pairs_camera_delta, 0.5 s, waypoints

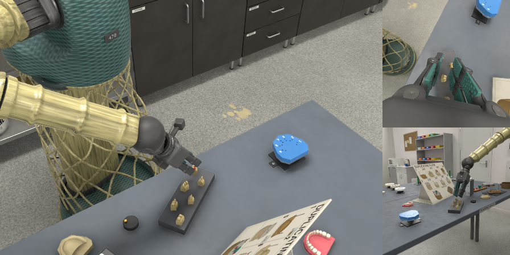R -9 97 1183, 41 35 84, 66 53 -54, 25. Base. Camera 1951, 0 -72 -69

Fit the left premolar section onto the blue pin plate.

position x=-5 y=+43 z=+16 rotation rx=+3.8 ry=-0.3 rz=-6.6 | base forward=+0 left=+0 turn_left=+0.0
